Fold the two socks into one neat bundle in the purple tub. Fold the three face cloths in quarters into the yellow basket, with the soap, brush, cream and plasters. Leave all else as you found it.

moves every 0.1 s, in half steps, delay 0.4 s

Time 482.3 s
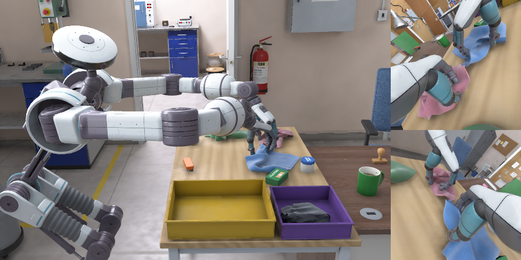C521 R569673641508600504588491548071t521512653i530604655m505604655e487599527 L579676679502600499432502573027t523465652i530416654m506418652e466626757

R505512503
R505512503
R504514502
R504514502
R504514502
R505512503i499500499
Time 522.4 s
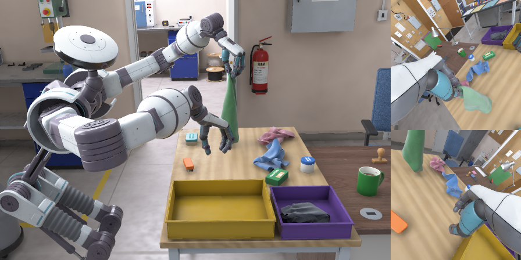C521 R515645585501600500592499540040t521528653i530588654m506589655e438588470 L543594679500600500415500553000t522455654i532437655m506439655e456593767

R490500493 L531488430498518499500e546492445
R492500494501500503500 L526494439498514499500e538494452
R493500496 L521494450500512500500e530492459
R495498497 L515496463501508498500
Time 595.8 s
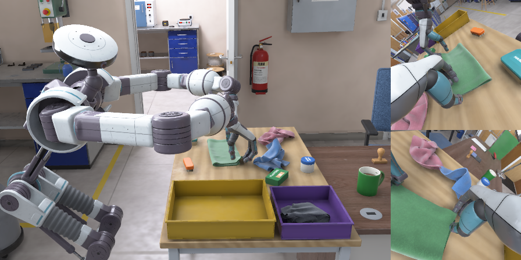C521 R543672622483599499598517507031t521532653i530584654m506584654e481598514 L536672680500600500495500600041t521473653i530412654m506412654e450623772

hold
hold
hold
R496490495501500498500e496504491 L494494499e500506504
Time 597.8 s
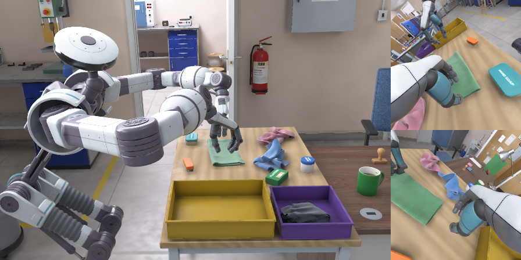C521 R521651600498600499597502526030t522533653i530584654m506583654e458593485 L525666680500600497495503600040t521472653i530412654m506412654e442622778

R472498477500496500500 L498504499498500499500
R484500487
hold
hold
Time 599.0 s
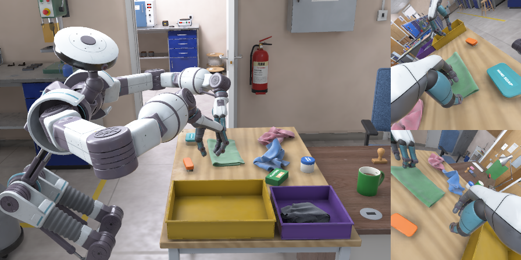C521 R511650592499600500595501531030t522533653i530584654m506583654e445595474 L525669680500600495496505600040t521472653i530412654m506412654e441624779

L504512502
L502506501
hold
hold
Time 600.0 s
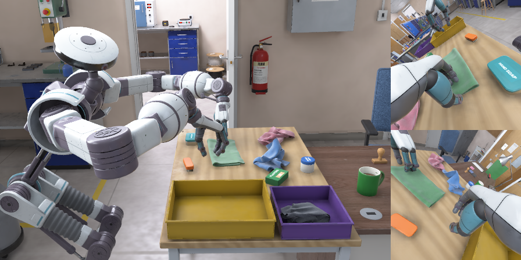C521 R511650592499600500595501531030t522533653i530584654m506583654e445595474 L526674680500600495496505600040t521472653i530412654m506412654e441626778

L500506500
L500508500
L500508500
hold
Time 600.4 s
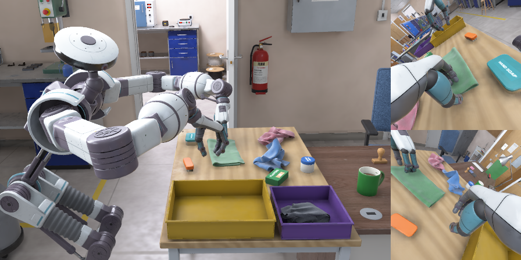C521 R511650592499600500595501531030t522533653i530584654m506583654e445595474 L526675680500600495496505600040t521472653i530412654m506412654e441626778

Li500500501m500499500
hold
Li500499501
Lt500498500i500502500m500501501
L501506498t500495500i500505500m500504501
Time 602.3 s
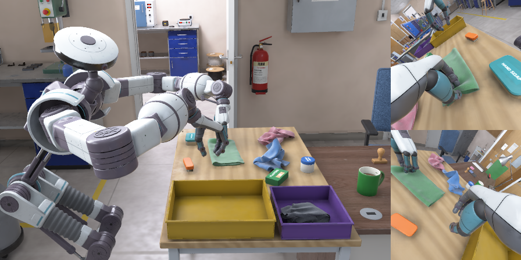C521 R511650592500600500595500531030t522533653i530584654m506583654e445595474 L527676677501600494496506600011t521459654i530428655m506428655e443627777

L500508496t500498499i500507499m500506500
L500508496i500503499m500506500
L500508496t500493498i500504499m500501499
Lt501481495i499509496m500503497
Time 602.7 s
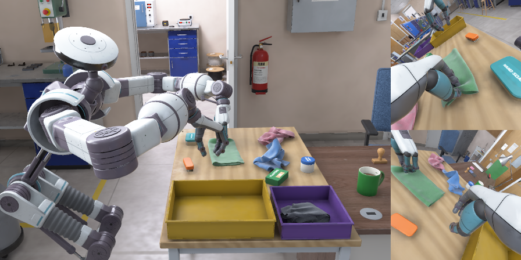C521 R511650592500600500595500531030t522533653i530584654m506583654e445595474 L527675676501600495496505600003t522457655i530434656m506433655e443627776

Lt502470491i499515494m500505496
Lt503464487i499521491m501508496
Lm501508496
Lm501508496
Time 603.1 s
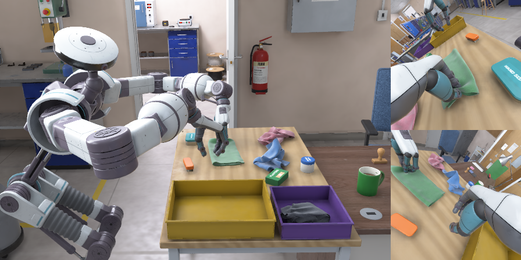C521 R511650592499600500595500531030t522533653i530584654m506583654e445595474 L527675675501600495496505600002t522458655i530436655m506436654e444627776

Li502523490
hold
hold
hold
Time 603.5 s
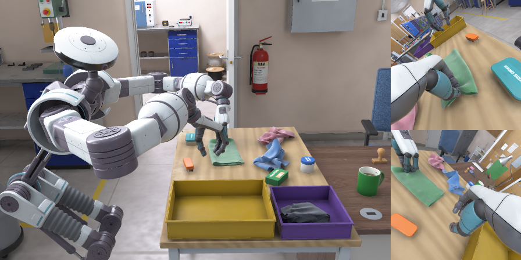C521 R511650592500600500595500531030t522533653i530584654m506583654e445595474 L527675675501600495496505600000t521456654i527435655m506437654e444627776

hold
L501498498
L499492497
L500486496
L501478494
L501468489
L501466485
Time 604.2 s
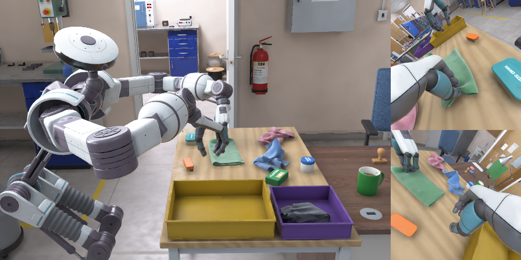C521 R511650592499600500595501531030t522533653i530584654m506583654e445595474 L527675675500600495496505600000t521455654i528435655m506436654e444627776

L500468482504500502500
L499470479508500502500
L502470474509500500500
L501472471509500500500e526476484
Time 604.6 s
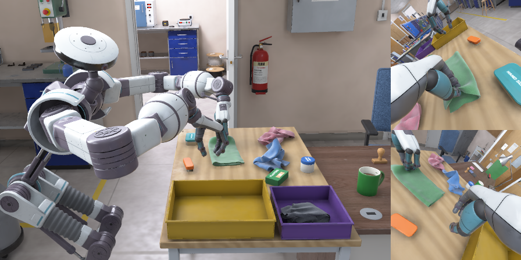C521 R511650592499600500595501531030t522533653i530584654m506583654e445595474 L527668673500600495496505600000t521455654i528435656m506436654e446626775

L500474469509500500500e531478480
L500476469509500500500
L500480469508500502500
L502482470508500502500
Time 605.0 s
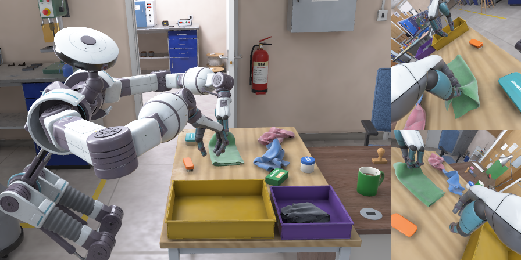C521 R511650592499600500595501531030t522533653i530584654m506583654e445595474 L527663668500600500496500600000t521455654i528435655m506437654e451623772

L501486476
L500492482504500500500
L500496491
hold
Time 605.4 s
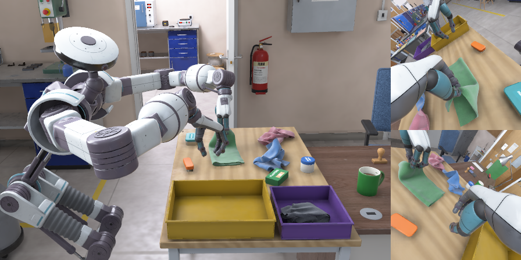C521 R511650592499600500595501531030t522533653i530584654m506583654e445595474 L527659662499600506496493600000t521455654i528435655m506437654e457620767

hold
hold
hold
hold
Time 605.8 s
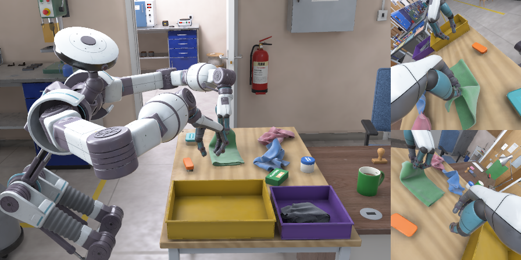C521 R511650592499600500595501531030t522533653i530584654m506583654e445595474 L527658660499600508495492600000t521455654i528435655m506437654e459619765

L500502504
L501506512498500499500
L499510520496500500500
L499512524496500500500
L497516528496500500500
L496520529496500500500
L496522529494500499500e470506523
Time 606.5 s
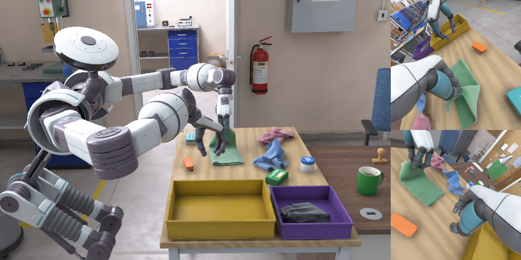C521 R511650592499600500595501531030t522533653i530584654m506583654e445595474 L527659663499600506495494600000t521455654i528435655m506437654e457620767

L496524529494500499500
L495524527494500499500
L494526524494500499500
L494526521494500499500
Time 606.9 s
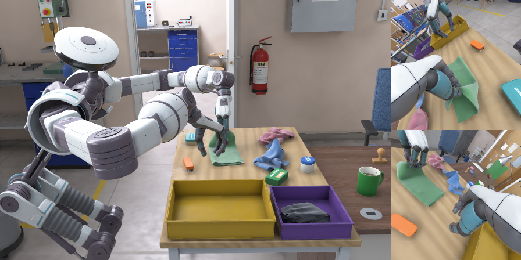C521 R511650592499600500595501531030t522533653i530584654m506583654e445595474 L527662668500600503495497600000t521455654i528435655m506437654e452622771

L494528521496500500500
L493526519496500500500
L493524514496500500500
L494520512496500500500
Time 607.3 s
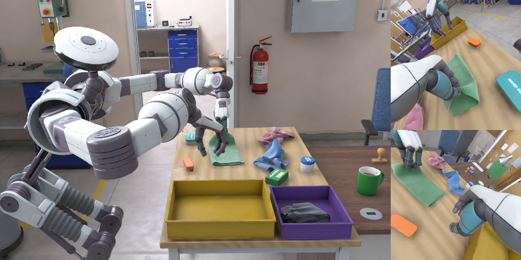C521 R511650592499600500595501531030t522533653i530584654m506583654e445595474 L525668673500600498495502600000t521455654i528435655m506436654e446624775

L495516509496500500500
hold
hold
hold
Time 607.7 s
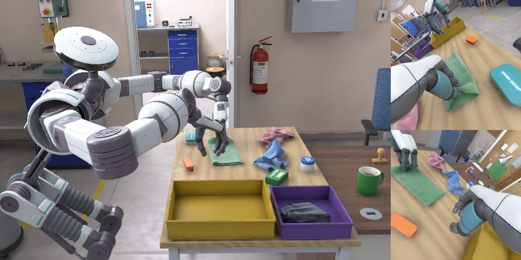C521 R511650592499600500595501531030t522533653i530584654m506583654e445595474 L524672676500600496495504600000t521455654i528435656m506436654e443626777

L499500502i500522490
L500500504t502478491i501512495m500500498
L501500507t500500497i500491500m500487500
L501498507t498516499i499480500m500476502
L501496507t499520500i499480499m500478501
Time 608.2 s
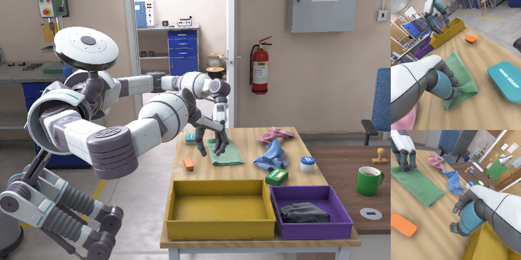C521 R511650592499600500595501531030t522533653i530584654m506583654e445595474 L524673676500600494496506600000t522455654i529435656m506436654e442627778

L501494507t500519501i500482499m500486501
L501492507t500507500i499493499m500495500
L501492507i500498500m500499500
L501492507t500499500
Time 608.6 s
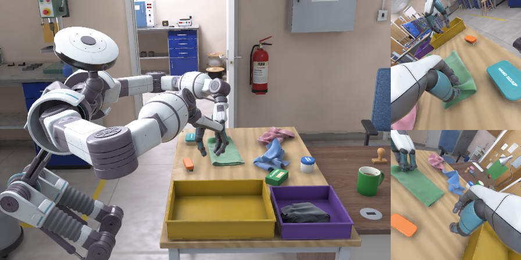C521 R511650592499600500595501531030t522533653i530584654m506583654e445595474 L524673677500600494495506600020t521461653i530422656m506420655e441627778

L498492508
L498492508
L499494506
L501496503
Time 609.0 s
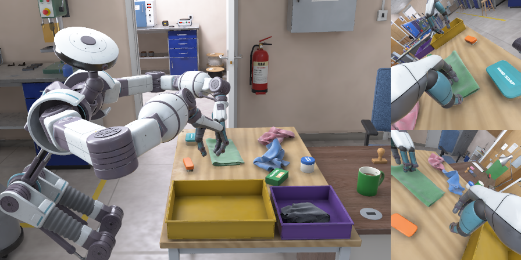C521 R511650592499600500595501531030t522533653i530584654m506583654e445595474 L524671679500600494495506600041t521473653i530411655m506412654e440626778

hold
hold
L500500500
R501500503500498500500t500498500i500502500m500502500
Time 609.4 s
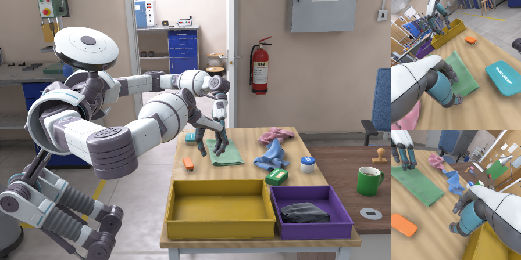C521 R511650592499600500595501531030t522533653i530584654m506583654e445595474 L524670680501600494495506600041t521473653i530412655m506412654e440626779

R504500509500494500500t500494500i500506500m500506500 L501496503500498500500e499490502
R506500519500490500500t500491500i500509500m500509500 L501492503502496501500
R509500527501484498500t500489500i500511500m500511500 L500484504502494501500
R511500535501478498500t500489500i500511500m500511500 L499482506504494502500
R515500541500474500500t500491500i500508500m500509500 L502476514504492500500
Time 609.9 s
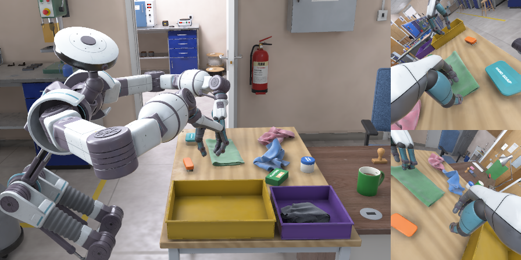C521 R511650592499600500594501533034t521531653i530586654m506586654e445595474 L524670680500600495495505600041t521473653i530412655m506412654e440625779

R518500545500472500500m500505500 L504474518504492500500
R517500542500470500500e526498520 L504472522504492500500
R516498539503468499500e521494520 L503470524504490500500
R514498534503470499500e519500516 L503466529504482500500
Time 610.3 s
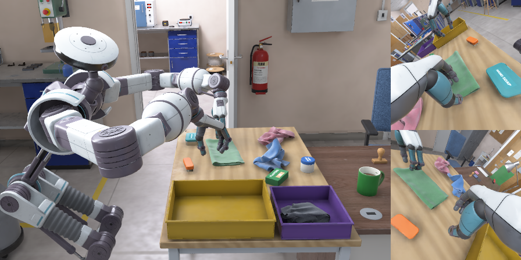C521 R513650599500600500589500546060t521518653i530599654m506599654e450595478 L524666682500600497491503600041t521473653i530412655m506412654e439623780

R513500531500470500500e522506518 L506466532502476501500
R512500529500470500500e520506517 L510466539500472500500
R515500528502470501500e519506516 L512466547500470500500
R514500525502470501500e519508516 L516462553500470500500
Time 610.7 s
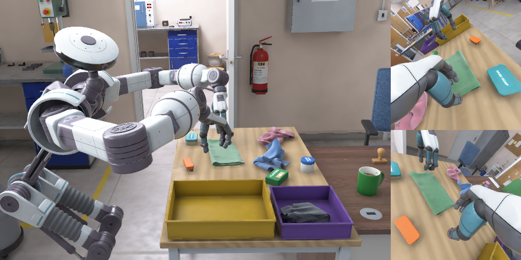C521 R517650606500600500578500562064t521516653i530600654m506601654e455595482 L525661686500600500484500599041t521473653i530412655m506412654e437620781

R513502522500472500500e519506516 L517464556500470500500
R511502519500474500500 L518468554500474500500
R510498516500476500500 L518470552501476498500
R506500510502482501500 L514478543500482500500
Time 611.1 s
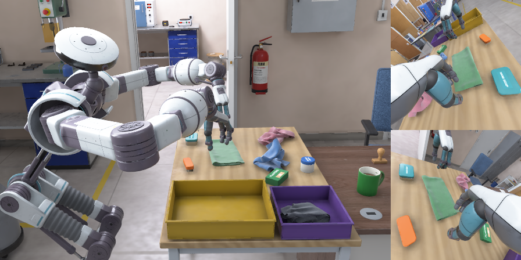C521 R520650613500600500561500579064t521516653i530600654m506601654e459596486 L527653696500600500462500593041t521473653i530412655m506412654e431616785

R506500505502486501500 L511482532500486500500
L504490518
L502496505501498498500
hold
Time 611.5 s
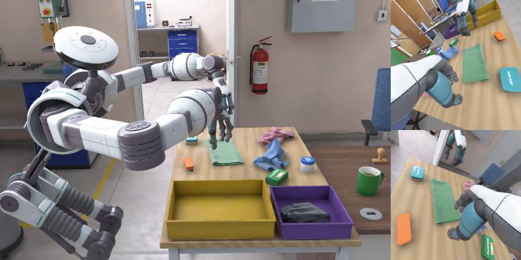C521 R521650616500600500548500588064t521516653i530600654m506601654e463597489 L530647706500600500448500586041t521473653i530412655m506412654e426614787

hold
R503500513500496500500
R504502527500492500500
R506504541501488498500
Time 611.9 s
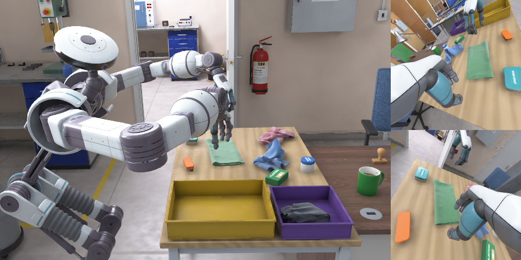C521 R522650617500600500544500590064t521516653i530600654m506601654e463598489 L531645709500600500445500583041t521473653i530412655m506412654e425614787

R508506551501486498500e534500540
R509510558501482498500e539506547
R508514563500478500500e543512553
R509520561500478500500e538518549
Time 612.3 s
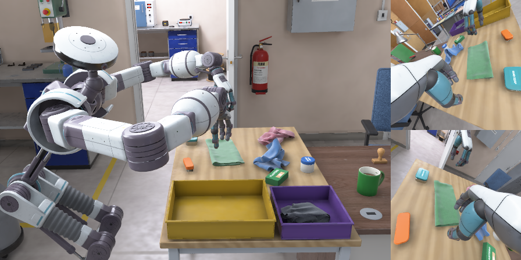C521 R523651621500600501540499592064t521516653i530600654m506601654e466599493 L531645709500600500445500583041t521473653i530412655m506412654e425614787

R509524558503478499500e535518549
R509528552503478499500
R507530548503478499500
R507532544501478498500
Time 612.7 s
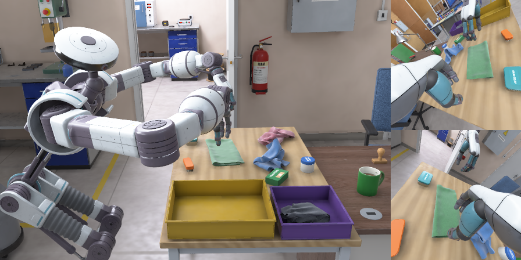C521 R524653633500600501526499597064t521516653i530600654m506601654e475601503 L531645709500600500445500583041t521473653i530412655m506412654e425614787

R504534540501478498500
R505536534500480500500
R504540531502480501500
R505544525500484500500e514528530
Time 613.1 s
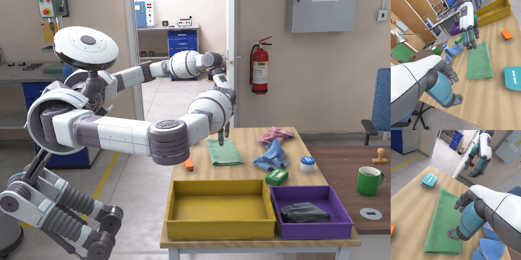C521 R526659644500600502511498599064t521516653i530600654m506601654e481606512 L531645709500600500445500583041t521473653i530412655m506412654e425614787

R503546520500486500500e511524523
R502538514501490498500
R500530509500492500500
R501514503
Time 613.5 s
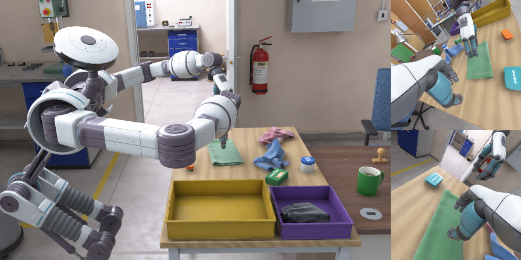C521 R527667650500600502497498600064t521516653i530600654m506601654e485613520 L531645709500600500445500583041t521473653i530412655m506412654e425614787

hold
hold
hold
R500504500
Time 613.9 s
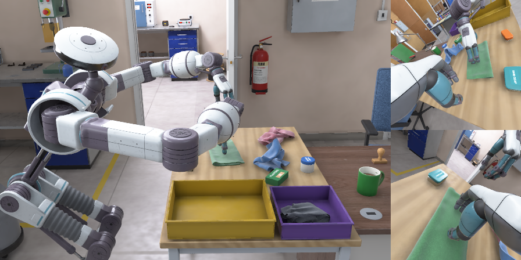C521 R527674652500600502491498600064t521516653i530600654m506601654e486617523 L532645709500600500445500583041t521473653i530412655m506412654e425614787

R500508500
R500510500
R500508500
R500508500
R500510500
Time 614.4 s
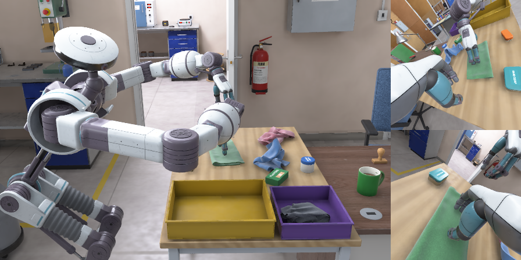C521 R527674652500600502491498600064t521516653i530600654m506601654e486617523 L531645709500600500445500583041t521473653i530412655m506412654e425614787

hold
Ri500501500
hold
hold
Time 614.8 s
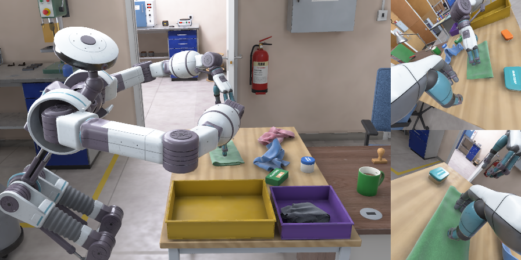C521 R527675652500600502491498600064t521515653i530600654m506601654e486618523 L531645709500600500445500583041t521473653i530412655m506412654e425614787

Rt500505500i500497500m500497500
R500508500i500495500m500495500
hold
Rt500505500i500495500m500495500
Ri500495500m500496500
Rm500496500
R500510500t500505500i500495500m500496500
Ri500496500m500496500
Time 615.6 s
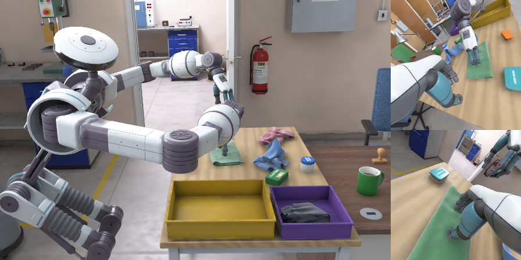C521 R527675652500600502491498600058t521518653i530596654m506596654e486618523 L531645709500600500445500583041t521473653i530412655m506412654e425614787

R500508500i500496500m500496500
Rt501505500i500495500m500496500
Rt501505500m500496500
Rt501505500i500495500m500496500
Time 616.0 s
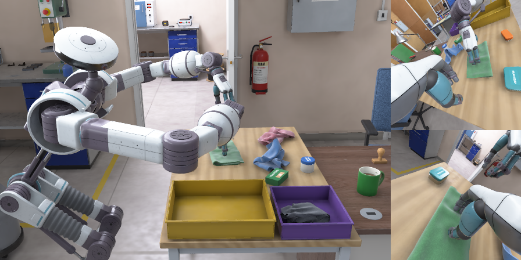C521 R527675652500600502491498600053t521519653i530592654m506593654e486618523 L531645709500600500445500583041t521473653i530412655m506412654e425614787

Rt501506500i500495500m500496500
Ri500495500m500496500
R500510500t500506500i500495500m500496501
Rt500506500i500495500m500496501
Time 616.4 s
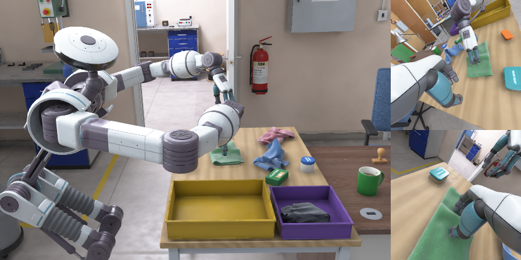C521 R527675652500600502491498600045t521522653i530587655m506588654e486618523 L531645709500600500445500583041t521473653i530412655m506412654e425614787

Rt500506500i500495500m500495500
Rt501507500i500494500m500494500
R501508498t501507500i500494500m500494500
Rt501507500i500494500m500495500
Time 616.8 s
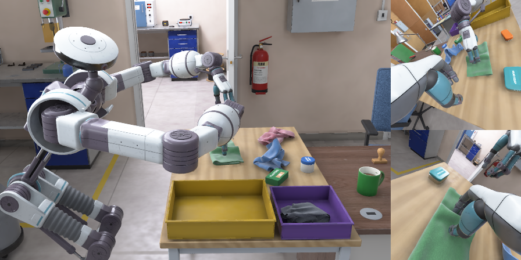C521 R527675652500600502491498600038t521525654i530583655m506584655e486618523 L531645709500600500445500583041t521473653i530412655m506412654e425614787

Rt500507500i500493500m500494500
R500510500t500507499i500493499m500494499
Rt500508499i500492499m500494500
Rt500508499i500493499m500495500
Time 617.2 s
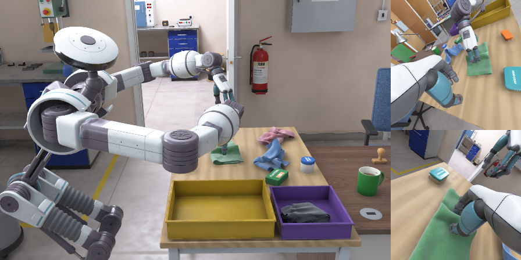C521 R527675652500600502491498600027t521530654i530577655m506578655e486618523 L531645709500600500445500583041t521473653i530412655m506412654e425614787

R501508498i500494500m500495500
Rt500501500i500493500m500494500
Ri500493499m500494499
Ri500498499m500494500
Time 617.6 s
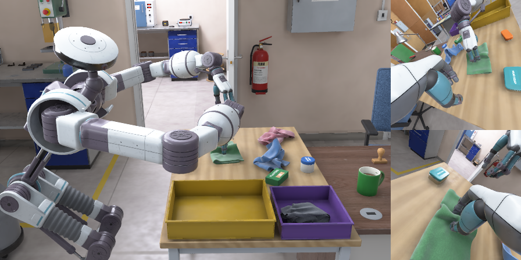C521 R527675652500600502491498600013t521536654i530570655m506571655e486618523 L531645709500600500445500583041t521473653i530412655m506412654e425614787

R501510498500500500500m500494499
Rt501509498i500493498m500498499
Rt502520495i499486496m501495497
Rt503529491i499479492m501492495
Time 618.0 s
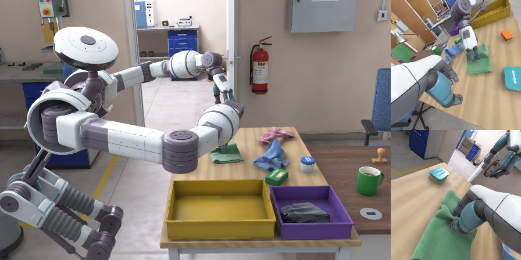C521 R527675653500600503491497600009t521536654i530566656m506566655e486618523 L531645709500600500445500583041t521473653i530412655m506412654e425614787

Rt504531489i498478491m501491495
Rt503530489m500490495
Ri494482492
R500508500t503530489
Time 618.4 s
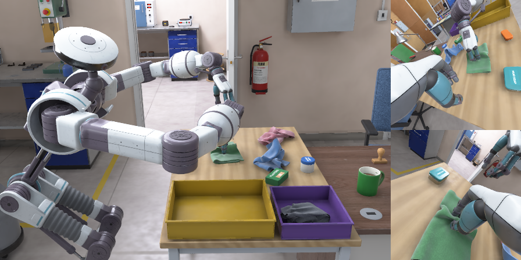C521 R527675652500600503491497600004t521539653i530563655m506565655e486618523 L531645709500600500445500583041t521473653i530412655m506412654e425614787

Rt504531489m501491496
Ri497481491
Rm502491496
hold
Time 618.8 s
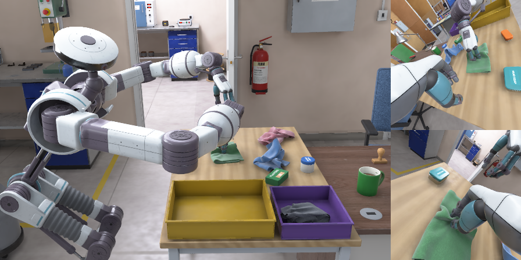C521 R527675652500600502491498600001t520540653i531561654m505562654e486618523 L531645709500600500445500583041t521473653i530412655m506412654e425614787

Rt504531489
hold
hold
hold
hold
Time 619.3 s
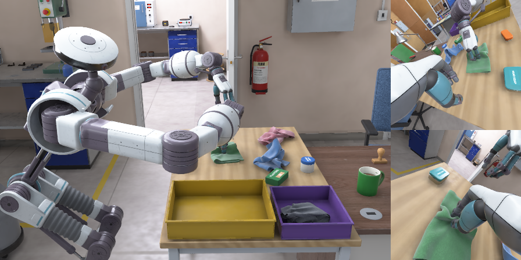C521 R527675652500600502491498600001t521541653i531562655m506563654e486618523 L531645709500600500445500583041t521473653i530412655m506412654e425614787

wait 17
R502500501
R502496501
R502490501
R500482500m500490495
R501470498
R500466500
R500464500
